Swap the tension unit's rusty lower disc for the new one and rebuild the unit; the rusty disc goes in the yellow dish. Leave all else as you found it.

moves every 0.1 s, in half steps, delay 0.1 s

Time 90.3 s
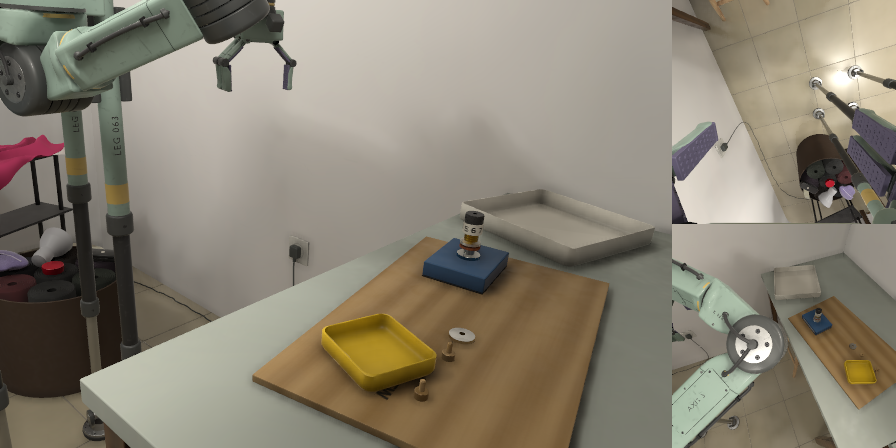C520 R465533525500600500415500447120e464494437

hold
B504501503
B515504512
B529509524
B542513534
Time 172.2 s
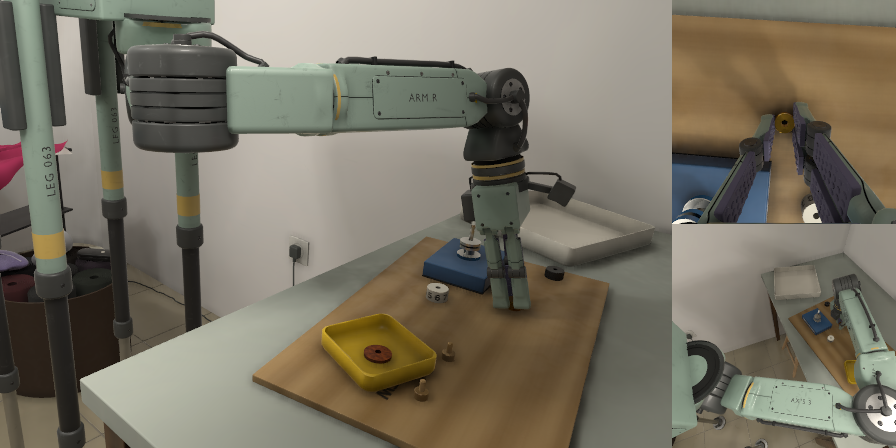C520 R562577410525596487453500412018e466517378

R500470500e502478504
R500446500
R500430500
R498416504
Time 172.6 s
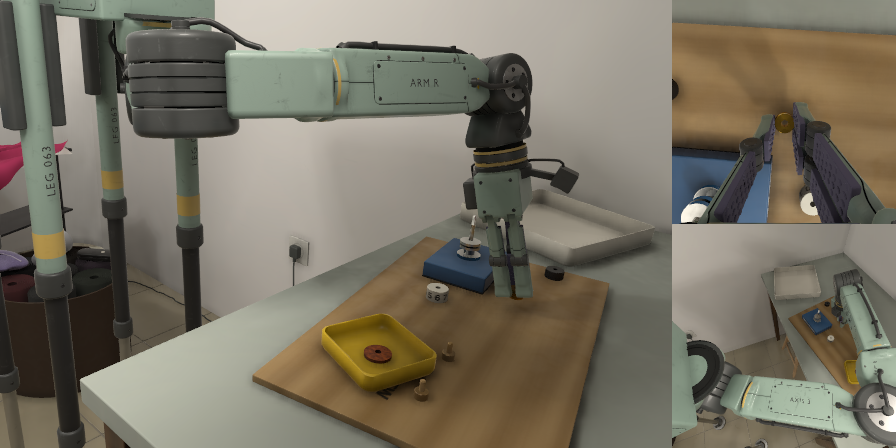C520 R562571410525596487453500412017e466514378

R494414514e500454510
R488430532e504456512
R482450552e508466512
R476474574e514476512
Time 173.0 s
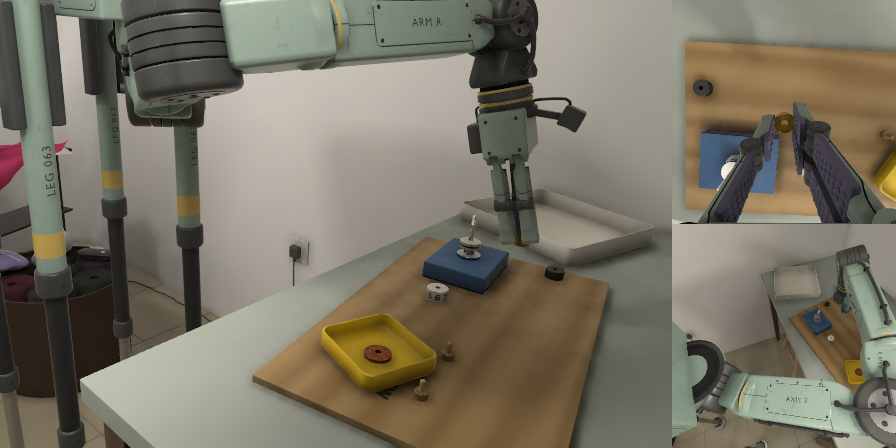C520 R561554413525596487453500412017e466505380

R470490586e520480514
R470502584e520486512
R476508570e520490512
R484514546
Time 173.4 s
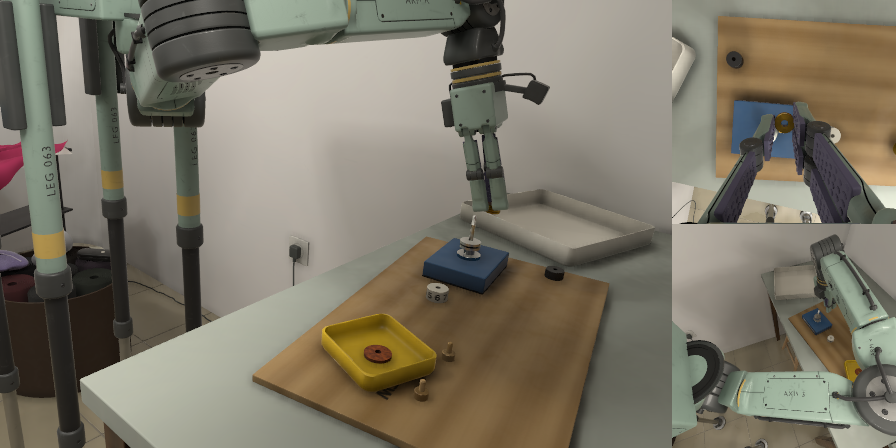C520 R555550430525596487453500412017e469501383

R490516526
R496512510
hold
hold
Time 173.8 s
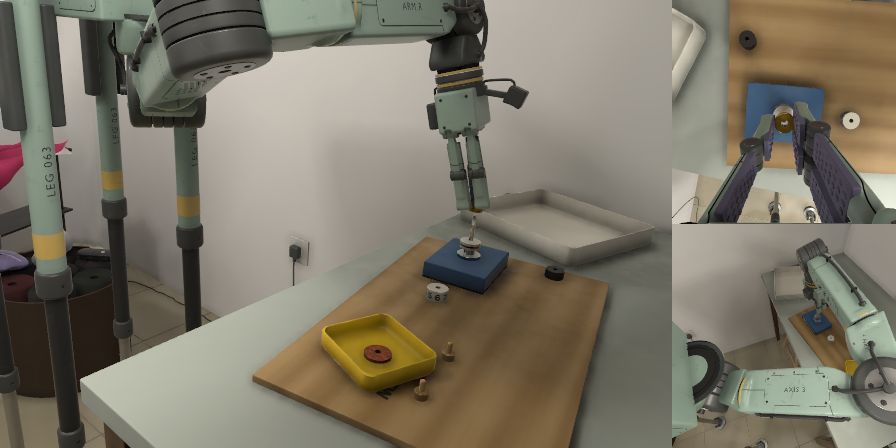C520 R553553437525596487453500412017e471501384

hold
R500504500
R502508500
R502510500
R500510500
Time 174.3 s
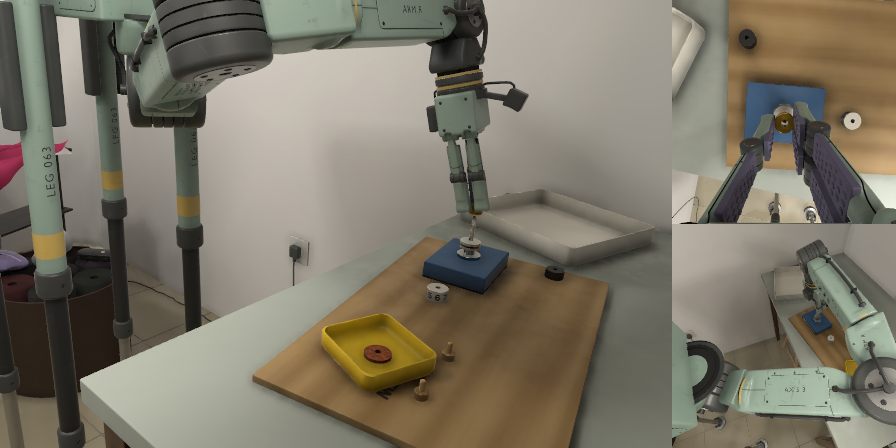C520 R553554437525596487453500412017e471501384

R498512500
R500514500
R500514500
R500512500
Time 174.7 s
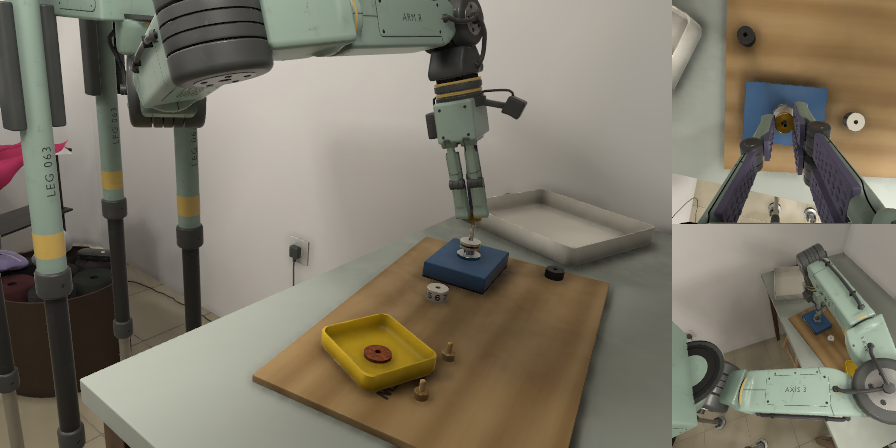C520 R553557437525596487453500412017e471503383

R500510500
R500508500
hold
R500502500
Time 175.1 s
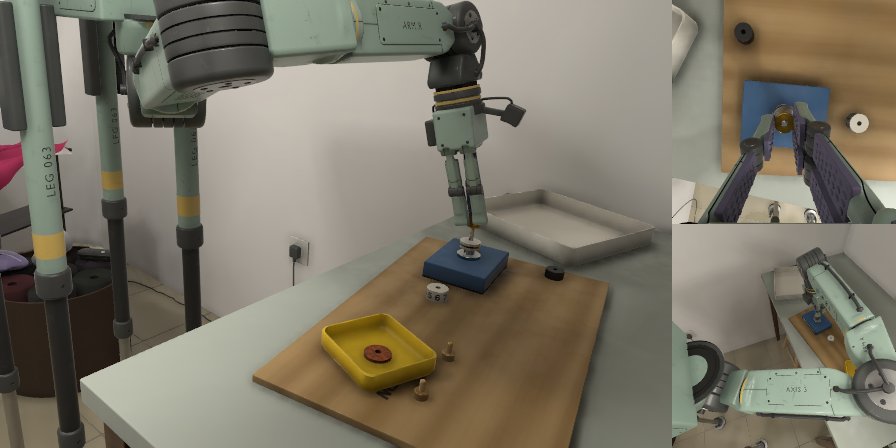C520 R553559437525596487453500412017e472504383

hold
hold
R500508500
R500516500
R500520500
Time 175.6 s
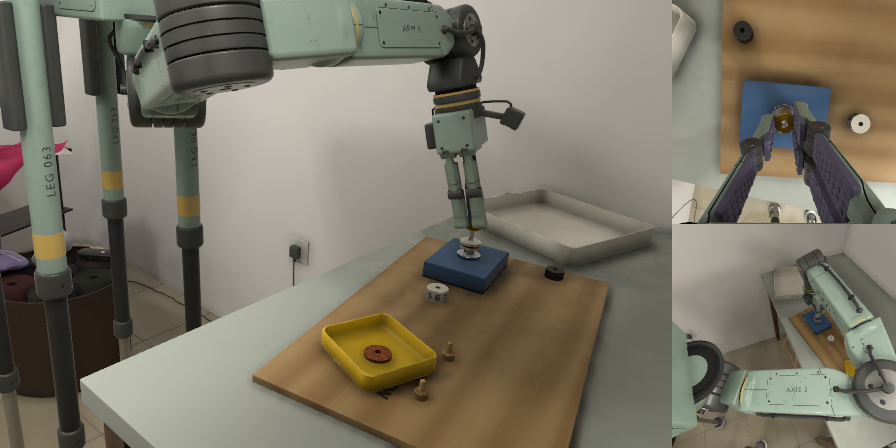C520 R553560437525596487453500412017e472504383

R500520500
R500516500
R500510500500500500510e502496502
R500504500
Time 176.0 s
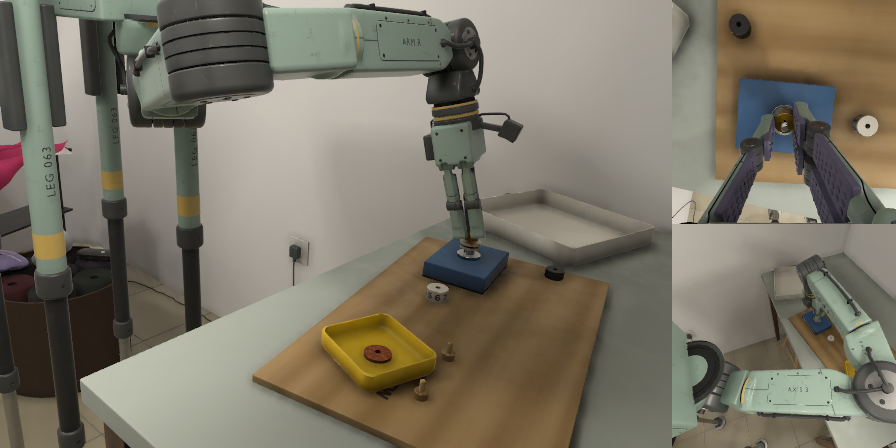C520 R553564437525596487453500412017e472506382

hold
hold
hold
hold
R500486500500500500514
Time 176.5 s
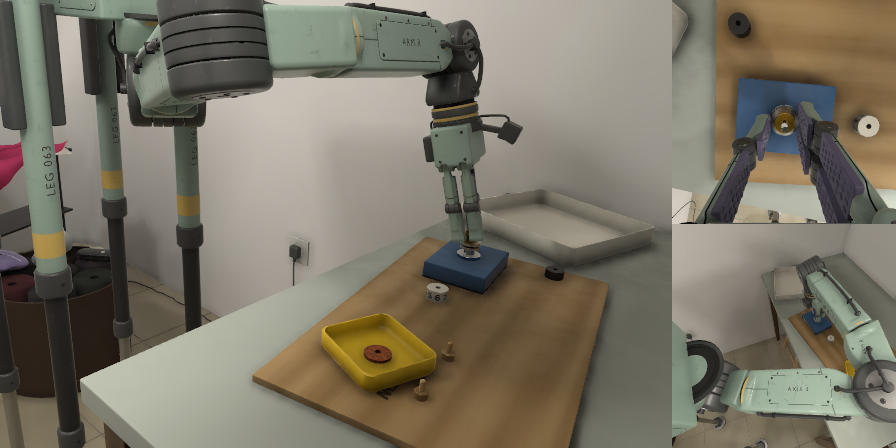C520 R553564437525596487453500412028e472506382

R500468500
R500450500
R498442498
R492452488
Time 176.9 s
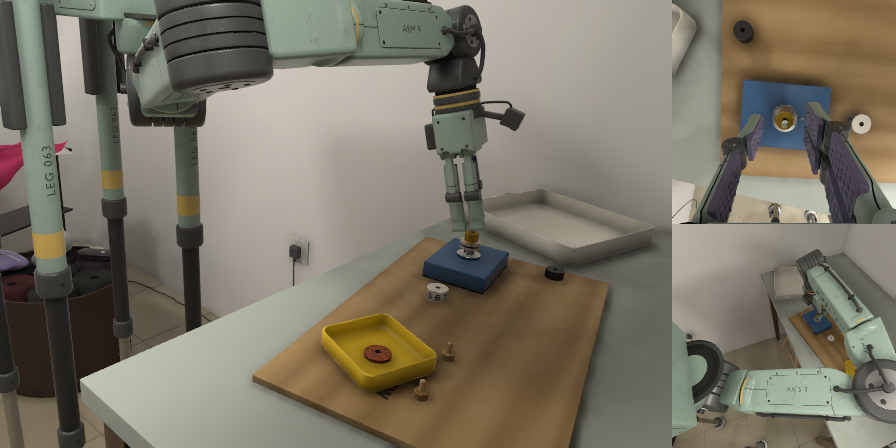C520 R553558437525596487453500412042e472503383

R482468474e468484494
R468482452
R456492434498500498500
R450504426e416518472
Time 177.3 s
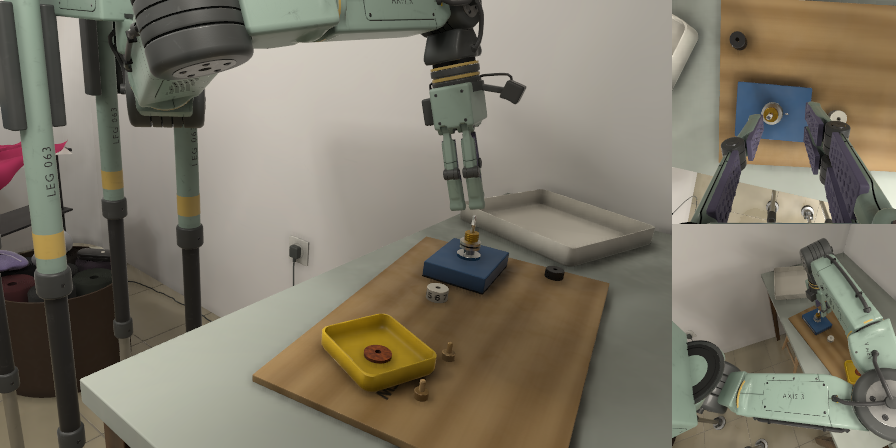C520 R549551431525596487453500412042e465501381

R452516428e418520478
R462536442
R474558460
R486568480498500500500
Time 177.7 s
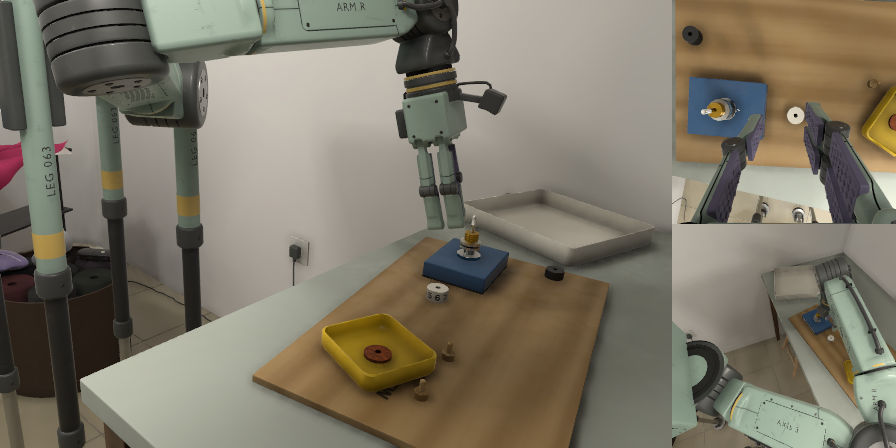C520 R539554417526596487453500412042e448506376

R496568494498500498500e492528494
R500554500
R500536500
hold
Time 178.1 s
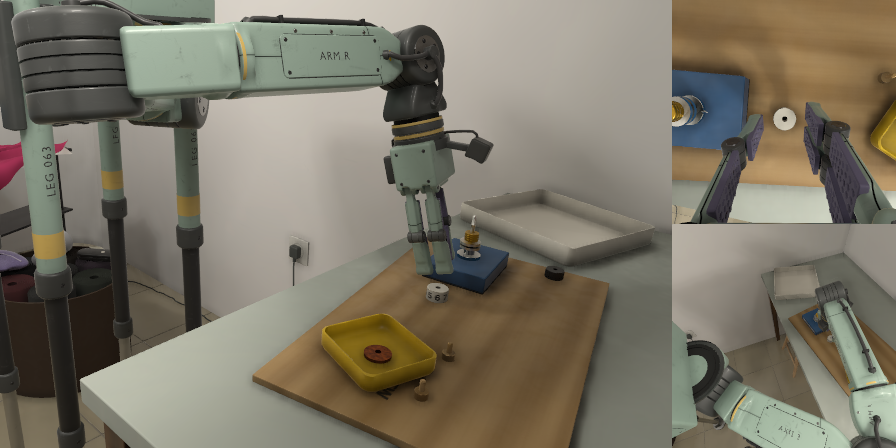C520 R538568414527595486453500412042e445512374

R500504500
hold
hold
R500512500500502500500
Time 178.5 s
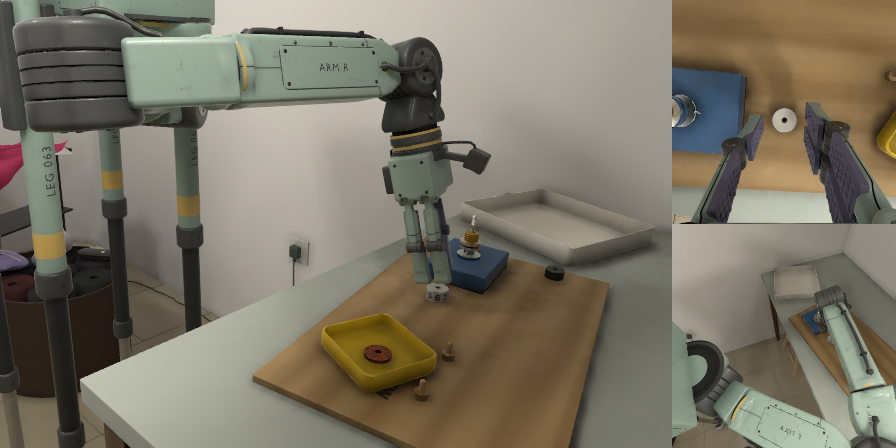C520 R538570414527595486453500412042e445514374

R500526500502504500497
R500532500
R500526500500502500473
R500516500498498500500
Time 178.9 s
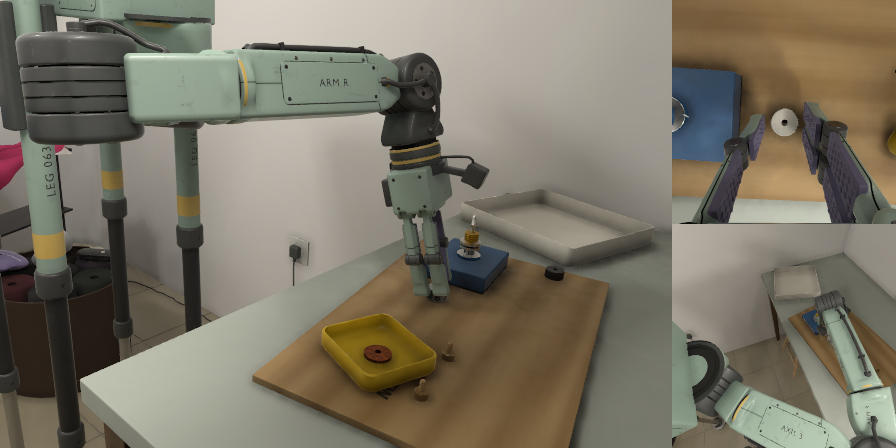C520 R538575414527595486452501412037e445516374

hold
R500500500500498500500
hold
hold
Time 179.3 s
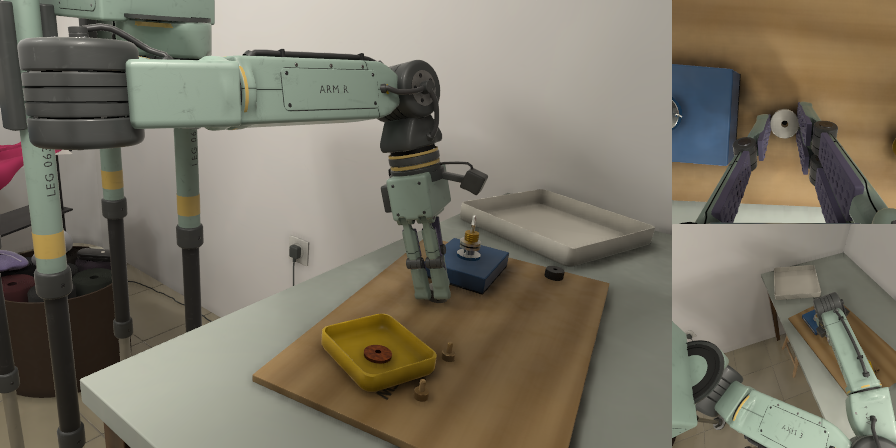C520 R538576414527595486453500412026e445517374

R500486500
R500470500
R500448500e498470504
R500432500e498460506
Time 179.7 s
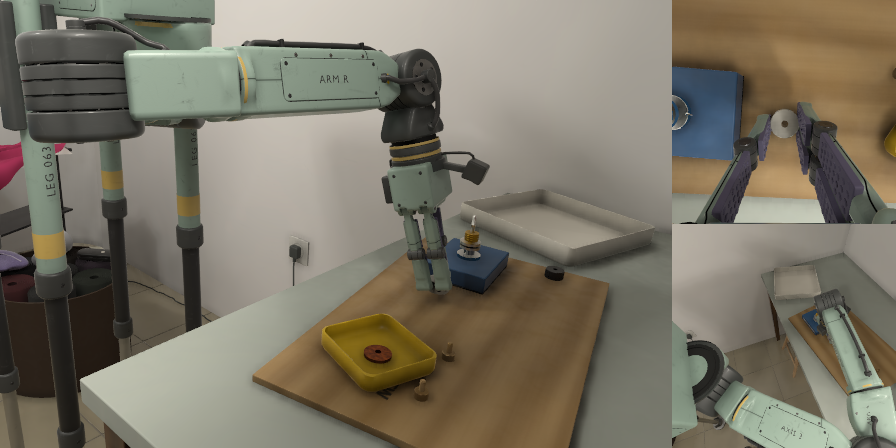C520 R538573414527595486453500412025e445516374

R502416504e502456508
R506414510e512458510
R518430526e532464512
R530450544e552466516
